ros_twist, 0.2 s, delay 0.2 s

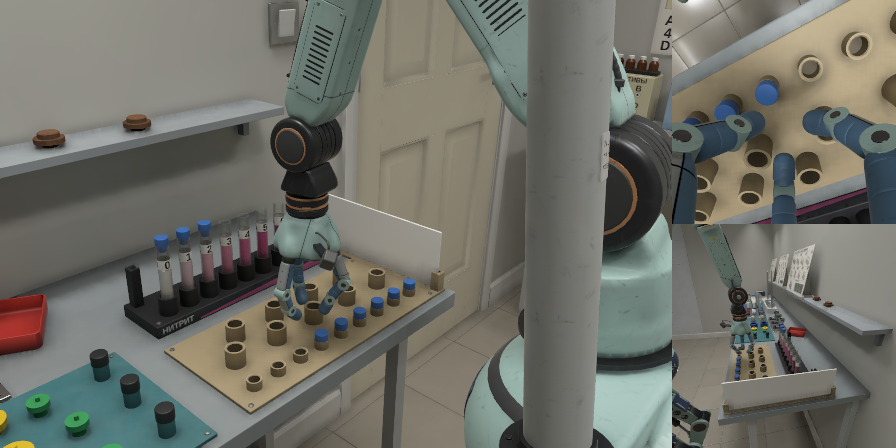R 349 54 66, 0 1 -100, 83 56 0, 33, tips 0 -25 146, 22 12 147, -21 12 146. Base. Camera -225 615 546, 62 -67 -40, -73 -68 1

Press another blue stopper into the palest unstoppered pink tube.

twist: {linear: {x: -0.015, y: -0.001, z: -0.013}, angular: {x: 0.00, y: -0.01, z: -0.05}}
gripper: {position: 0.034}
thumb: {thumb_x: 0.000, thumb_y: 0.000, thumb_z: 0.000}
index: {index_x: 0.000, index_y: 0.000, index_z: 0.000}
middle: {middle_x: 0.000, middle_y: 0.000, middle_z: 0.000}
cmd_vel: {linear: {x: 0.000, y: 0.000}, angular: {z: 0.00}}
